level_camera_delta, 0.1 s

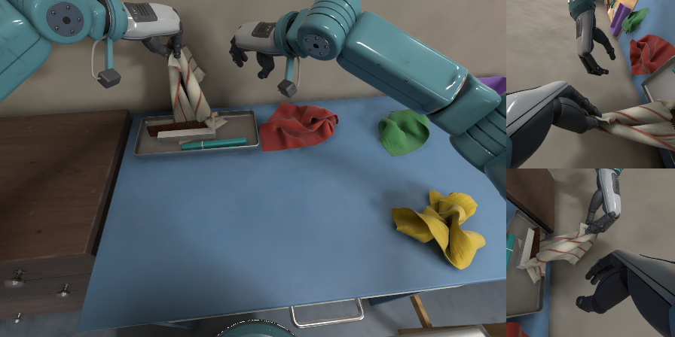R -4 292 484, -7 87 48, -82 -32 47, 37, tips 15 21 124, 21 72 125, 4 72 126. L -167 257 487, -6 81 58, -84 28 -47, 0, tips 16 -40 125, 25 -49 125, 4 -45 125. Base. Head -6 54. Camera 1262, 0 81 58, 100 0 0

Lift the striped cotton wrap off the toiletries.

R515509497497500500499t500500500i500500500m500500500 L516497502500500500500t502481493i494512495m501505497
